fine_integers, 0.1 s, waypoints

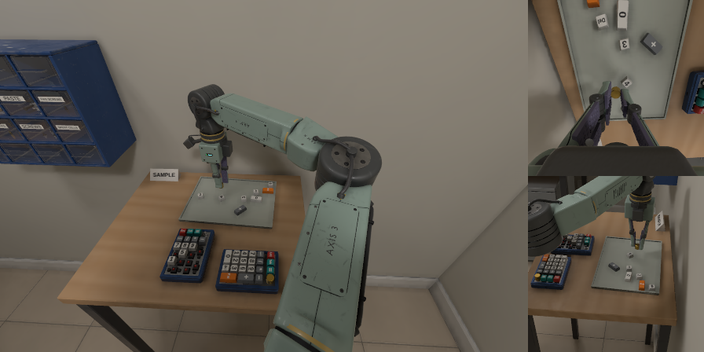R 791 76 66, 0 0 -100, -97 25 0, 15. Base. Camera 242 -8 510, 78 -7 -62, -10 -100 0
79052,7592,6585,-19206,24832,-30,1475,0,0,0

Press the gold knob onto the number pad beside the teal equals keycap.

72180,9258,7585,-19048,24957,45,1200,-15,11,1
